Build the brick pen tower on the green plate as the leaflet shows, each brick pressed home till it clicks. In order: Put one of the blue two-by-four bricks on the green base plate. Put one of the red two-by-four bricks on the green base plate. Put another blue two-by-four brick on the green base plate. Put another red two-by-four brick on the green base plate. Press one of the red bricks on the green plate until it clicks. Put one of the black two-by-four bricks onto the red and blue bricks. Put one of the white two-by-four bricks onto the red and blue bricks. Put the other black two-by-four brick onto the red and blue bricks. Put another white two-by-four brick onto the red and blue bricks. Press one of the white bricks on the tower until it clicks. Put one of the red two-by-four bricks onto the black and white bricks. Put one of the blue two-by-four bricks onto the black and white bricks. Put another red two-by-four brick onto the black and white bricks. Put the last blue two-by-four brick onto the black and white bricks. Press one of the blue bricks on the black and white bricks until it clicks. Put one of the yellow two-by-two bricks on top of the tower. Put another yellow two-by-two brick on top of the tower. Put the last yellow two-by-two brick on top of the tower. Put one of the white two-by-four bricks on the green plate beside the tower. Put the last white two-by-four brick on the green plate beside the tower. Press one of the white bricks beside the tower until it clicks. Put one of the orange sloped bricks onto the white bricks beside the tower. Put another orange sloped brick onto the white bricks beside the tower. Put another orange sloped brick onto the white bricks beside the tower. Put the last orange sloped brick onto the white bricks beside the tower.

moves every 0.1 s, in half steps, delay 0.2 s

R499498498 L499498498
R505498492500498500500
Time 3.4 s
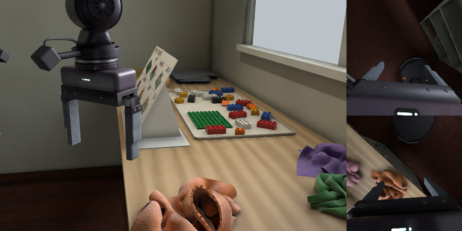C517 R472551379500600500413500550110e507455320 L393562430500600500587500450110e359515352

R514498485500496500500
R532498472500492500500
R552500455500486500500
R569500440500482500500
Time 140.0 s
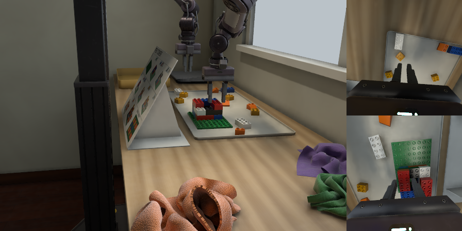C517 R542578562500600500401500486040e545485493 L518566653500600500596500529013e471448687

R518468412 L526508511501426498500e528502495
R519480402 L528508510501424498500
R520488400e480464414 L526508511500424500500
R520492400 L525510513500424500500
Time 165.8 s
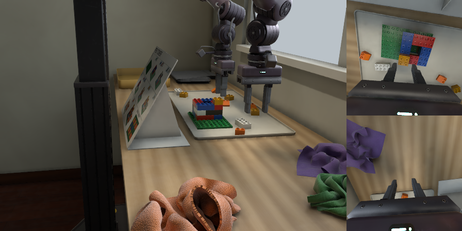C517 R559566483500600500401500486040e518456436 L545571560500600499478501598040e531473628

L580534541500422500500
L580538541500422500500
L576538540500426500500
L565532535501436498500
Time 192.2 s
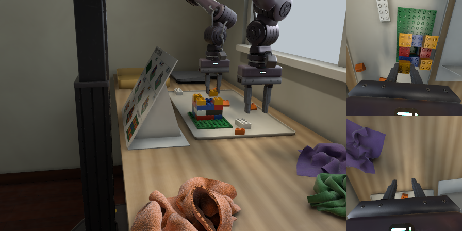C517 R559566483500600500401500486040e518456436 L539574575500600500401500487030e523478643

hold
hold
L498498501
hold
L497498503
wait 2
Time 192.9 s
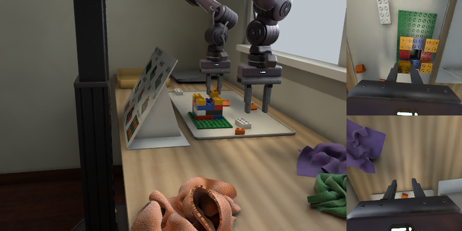C517 R559566483500600500401500486040e518456436 L540574574500600500401500486030e523478642

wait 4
L498502501
L498506499
L498508499
L499508502
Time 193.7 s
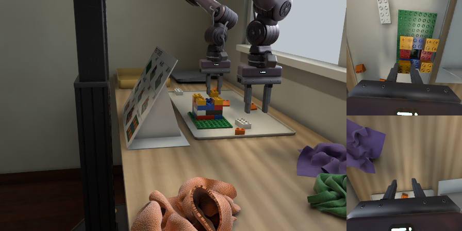C517 R559566483500600500401500486040e518456436 L540574574500600500401500486030e523478642

L499508502
L498508501
L498510501
L498516501
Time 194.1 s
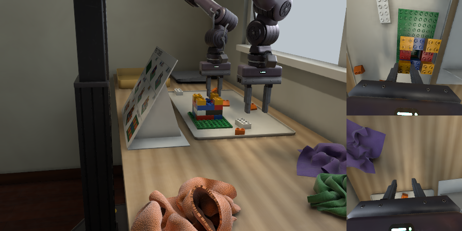C517 R559566483500600500401500486040e518456436 L540576574500600500401500486030e523479641

L498518501
L498518501
hold
hold
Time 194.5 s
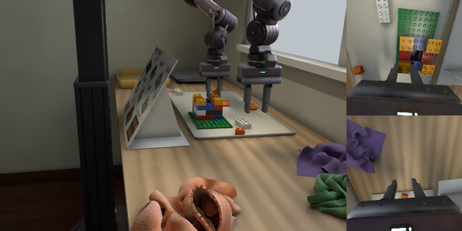C517 R559565483500600500401500486040e518456436 L540577574500600500401500486030e523480641

hold
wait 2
L498510501
L498502501500500500510
L498500501
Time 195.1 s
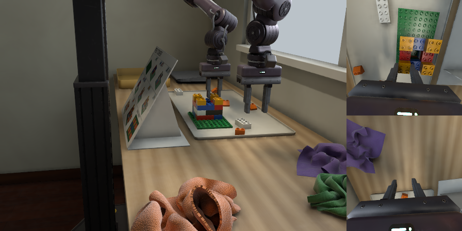C517 R559566483500600500401500486040e518456436 L540577574500600500401500486030e523480641

hold
hold
hold
hold
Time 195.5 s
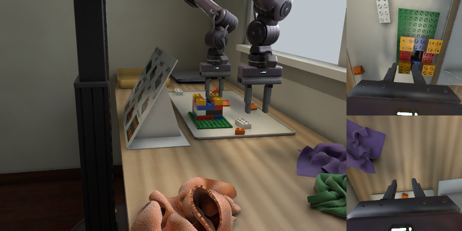C517 R559566483500600500401499486040e518456436 L540577574500600500401500486040e523480641

hold
hold
L498486501
L496472505
L492462521
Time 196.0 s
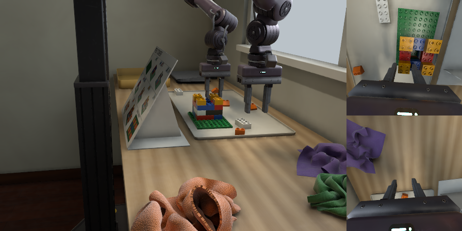C517 R559566483500600500401500486040e518456436 L540577574500600500401500486040e523480641

L484460543500500500505e493472542
L474474570500498500500
L465494590
L462508599
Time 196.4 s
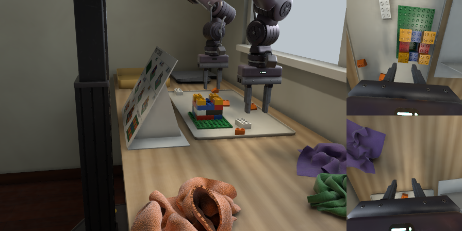C517 R559566483500600500401500486040e518456436 L538569581500600500401500486040e522476647

L462516599
L462520598500498500500
L463520596e433474562
L462520598e431470555
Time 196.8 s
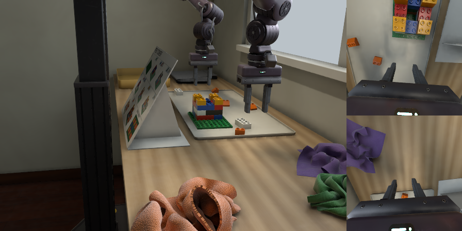C517 R559565484500600500401500486040e518456436 L530571603500600500401500485045e509471665

L464520598e428470549
L462522598501498498500
L462522598
L462520598500498500500
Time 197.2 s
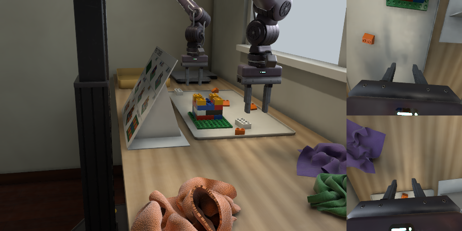C517 R559566483500600500401500486040e518456436 L522576624500600500401500485045e493465678

L464520598
L465520596
L465520594
L469518581500498500500
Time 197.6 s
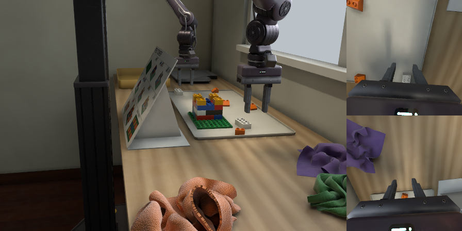C517 R559565483500600500401500486040e518456436 L514581646500600500401500483045e477459684

L474514565
L481508545
L489504526
L495502511
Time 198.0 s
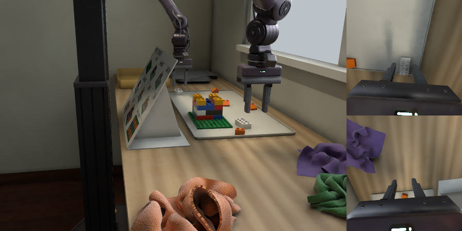C517 R559565484500600500401500486040e518456436 L508585663500600500402500482045e468455686

hold
hold
hold
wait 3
L499500496
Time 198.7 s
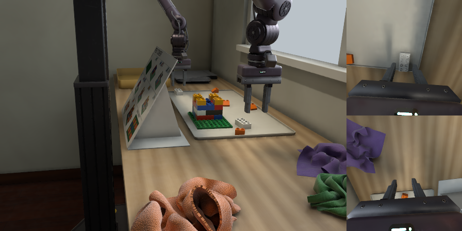C517 R559565484500600500401500486040e518456436 L507585665500600500402500482045e467455686

hold
hold
hold
L498508499
L498518499
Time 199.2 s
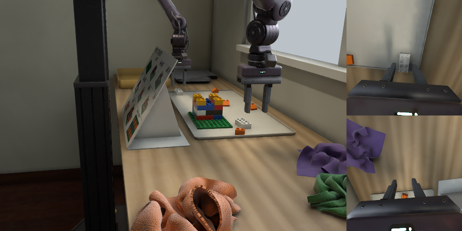C517 R559566484500600500401500486040e518456436 L507585665500600500402500482045e467455686

L499526498e524512496
L501530498
L500524500
L496516501
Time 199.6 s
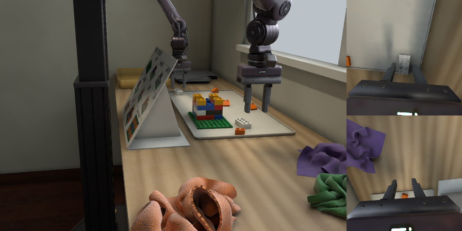C517 R559565483500600500401500486040e518456436 L507589665500600500402500482045e470457686

L498508499
hold
hold
L500498500500500500460
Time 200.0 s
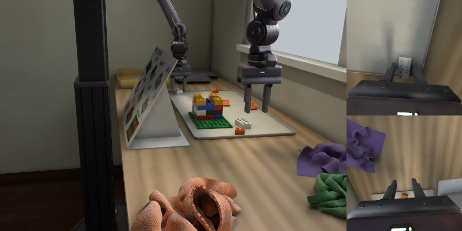C517 R559566484500600500401500486040e518456436 L507593665500600500402500482045e473459685

L500498500500500500460
L498498499500500500460
hold
L498500499501500498467
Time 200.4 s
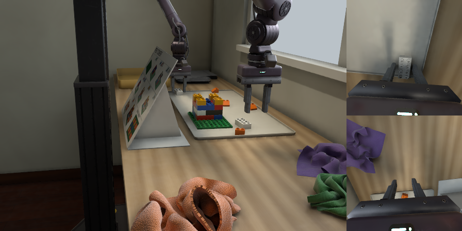C517 R559566483500600500401500486040e518456436 L507593665500600500402500482040e473459685

hold
L498500499500500500500
hold
hold
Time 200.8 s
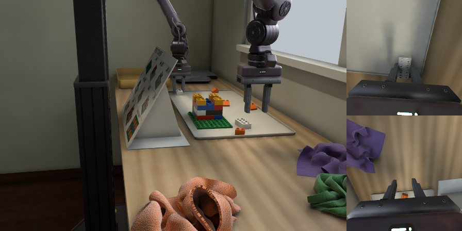C517 R559565483500600500401500486040e518456436 L507593665500600500402500482030e472459685

hold
hold
L498488499
L499474496
L506458477
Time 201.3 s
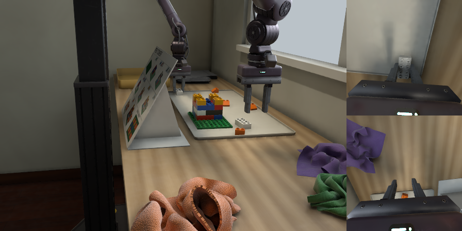C517 R559566484500600500401500486040e518456436 L507593665500600500402500482030e473459685

L513448452
L520452429
L525462411
L529472404
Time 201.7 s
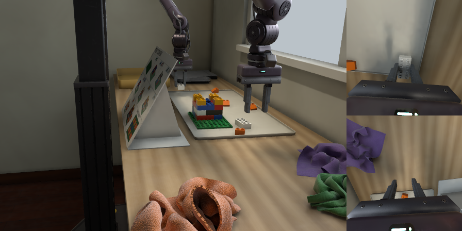C517 R559565484500600500401500486040e518456436 L509583657500600500402500482030e470456686

L529480404500502500500e563524484
L527484404e570528478
L527484404e574530473
L527482402
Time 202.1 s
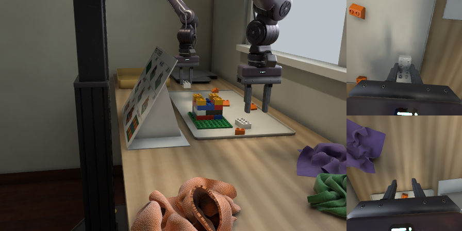C517 R559566483500600500401500486040e518456436 L516578636501600500401501483030e479459684

L529482404500502500500
L527484404
L527484404
L527484404
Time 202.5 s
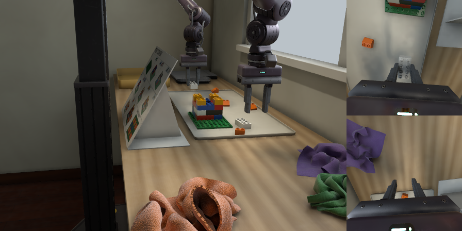C517 R559566483500600500401500486040e518456436 L523574615500600500401500484030e495467677

L527484404e574522427
L527484404500502500500
L527484404
L526484406e555512416
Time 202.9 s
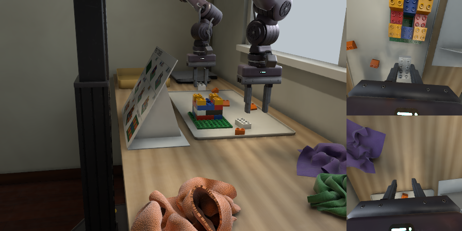C517 R559566483500600500401500486040e518456436 L529571593500600500401500484030e511473662

L526484406e561492409
L526484406498502499500e560476403
L526486406e550474402
L528490406e534488401
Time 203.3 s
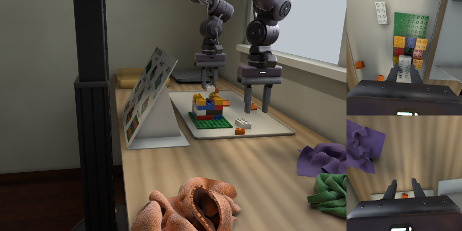C517 R559566483500600500401499486040e518456436 L535568571500600500401500485030e525475643

L528496408
L523510419
L516528434
L508554463500502500500
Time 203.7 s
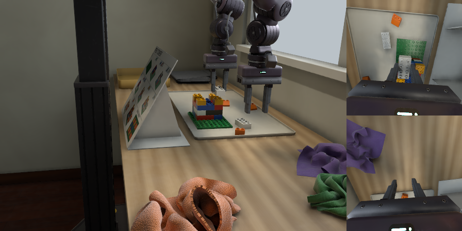C517 R559566483500600500401500486040e518456436 L542566550500600500401500486030e533472621

L503572488
L499574502
L499564504
L498544501
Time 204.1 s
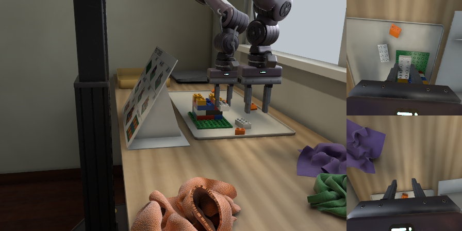C517 R559566483500600500401500486040e518456436 L544580542499600500401499487030e531477608

L496524501
L498510501
hold
hold
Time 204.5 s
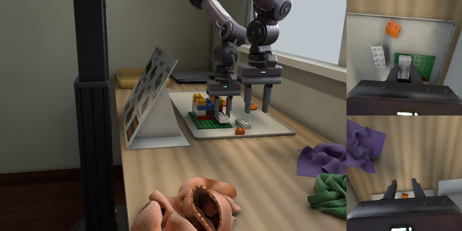C517 R559566483500600500401500486040e518456436 L544588542500600500401500487030e528482605

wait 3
L497498503
L496498505
hold
hold
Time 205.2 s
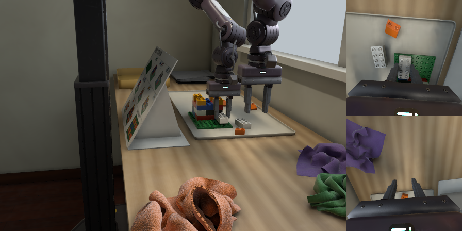C517 R559566483500600500401500486040e518456436 L544589543500600500401500487030e528482605

hold
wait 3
L500502500
L501506498
L498506499
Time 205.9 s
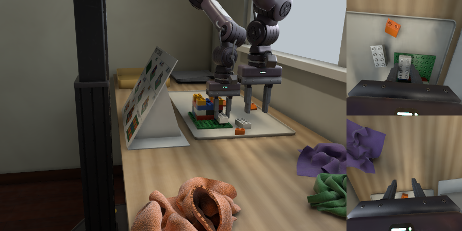C517 R559566483500600500401500486040e518456436 L544589543500600500401500487030e528482606

L498506499
L498508501
L498508501
L498510501
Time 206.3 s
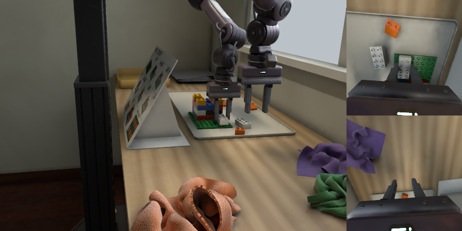C517 R559566483500600500401500486040e518456436 L544590542500600500401500487030e527483605

L498516501
L498520501
L498520501
L498518501
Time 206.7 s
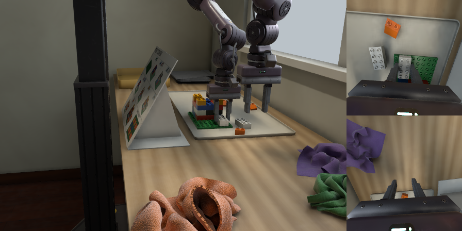C517 R559565483500600500401500486040e518456436 L544591542500600500401500487030e527484604

hold
hold
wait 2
L498508501
L498502501498500499510
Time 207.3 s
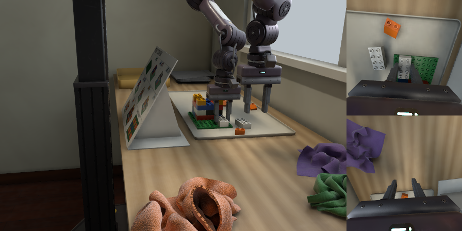C517 R559566483500600500401500486040e518456436 L544592542500600500401500487030e526484603

L498500501
hold
hold
hold
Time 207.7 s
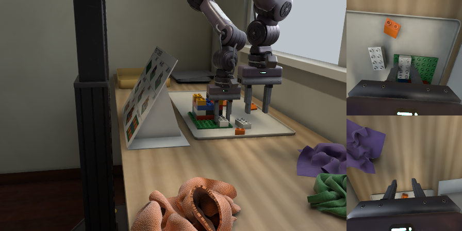C517 R560566483499600500401499486040e518456436 L544592542500600500401500487030e527484604

L498498501
hold
hold
hold
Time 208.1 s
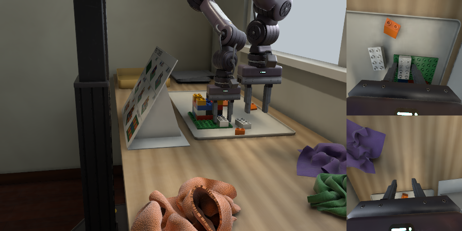C517 R559566483500600500401500486040e518456436 L544592542500600500401500487040e527484604

L498488501
L499476502
L507462504500498500500
L521454506500494500505
